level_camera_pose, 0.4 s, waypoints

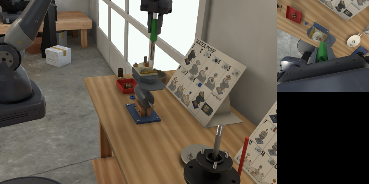R 76 315 1214, -1 100 0, 90 1 -44, 26. Base. Camera 700, 2 43 90, 100 -4 0
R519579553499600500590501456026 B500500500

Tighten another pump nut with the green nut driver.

R522584552499600499589501545000
